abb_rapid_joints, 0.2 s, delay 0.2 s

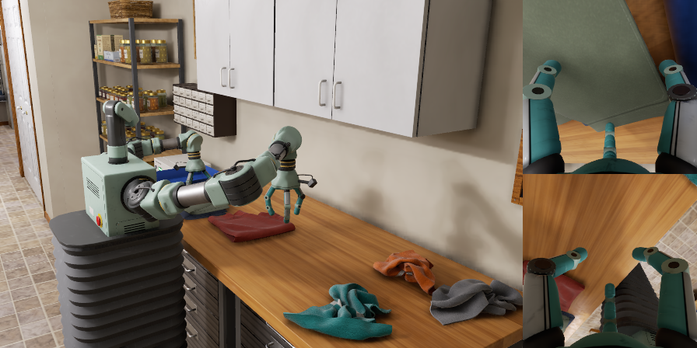R joints 134 65 -115 101 -115 127 -11, 421 -407 210, 0 0 -100, -100 0 0, 74, tips 0 -45 146, 39 22 146, -39 22 147. L joints 84 61 -78 79 -124 114 71, 519 430 44, 0 -15 -99, 0 99 -15, 142, tips 0 82 146, 71 -41 146, -71 -41 146. Torso joints 391. Base. Camera -453 -1593 765, 53 80 -28, 84 -55 1
T_ROB_R: MoveAbsJ [134.0,65.2,-114.7,101.3,-114.9,127.2,-10.8], vmax, fine, tool0;
T_ROB_R: g_MoveTo 73.8;
T_ROB_R: Set_thumb [0.0,-45.1,146.5];
T_ROB_R: Set_index [38.9,22.4,146.5];
T_ROB_R: Set_middle [-38.8,22.4,146.7];
T_ROB_L: MoveAbsJ [84.4,61.0,-78.0,79.4,-123.5,114.4,70.8], vmax, fine, tool0;
T_ROB_L: g_MoveTo 142.1;
T_ROB_L: Set_thumb [0.0,82.4,146.2];
T_ROB_L: Set_index [70.7,-41.0,146.4];
T_ROB_L: Set_middle [-71.2,-41.0,146.3];
Set_torso [390.7];
Set_base [0.0,0.0,0.0];

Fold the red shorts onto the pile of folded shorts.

T_ROB_R: g_MoveTo 73.9;
T_ROB_R: Set_thumb [0.0,-45.1,146.1];
T_ROB_R: Set_index [39.1,22.4,146.4];
T_ROB_R: Set_middle [-38.9,22.4,146.7];
T_ROB_L: MoveAbsJ [84.9,59.1,-78.5,76.1,-123.8,114.5,69.3], vmax, fine, tool0;
T_ROB_L: Set_thumb [0.0,80.6,146.7];
T_ROB_L: Set_index [70.9,-40.9,146.1];
T_ROB_L: Set_middle [-71.3,-41.4,146.0];
Set_base [0.0,0.1,0.0];
